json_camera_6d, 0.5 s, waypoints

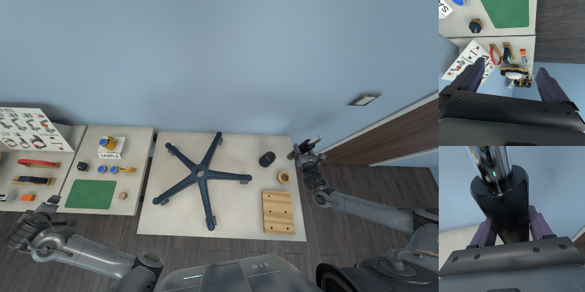R 454 5 805, 10 -74 66, 99 9 -4, 57. L -702 261 594, -65 1 76, -37 86 -34, 94. Base. Head -8 69. Camera 965, 0 -36 -93
{"right": {"position": [0.454, 0.005, 0.805], "rotation": [0.030, -0.663, -0.748, 0.995, 0.093, -0.044], "gripper": 0.057}, "left": {"position": [-0.702, 0.261, 0.594], "rotation": [0.658, 0.503, 0.560, -0.373, 0.864, -0.338], "gripper": 0.094}, "base": [0.000, 0.000, 0.000], "head": [-0.141, 1.200]}

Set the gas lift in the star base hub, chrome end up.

{"right": {"position": [0.332, -0.027, 0.742], "rotation": [-0.120, -0.639, -0.760, 0.938, -0.324, 0.124], "gripper": 0.047}, "left": {"position": [-0.702, 0.260, 0.594], "rotation": [0.658, 0.503, 0.560, -0.372, 0.864, -0.338], "gripper": 0.094}, "base": [0.000, 0.000, 0.000], "head": [-0.139, 1.198]}
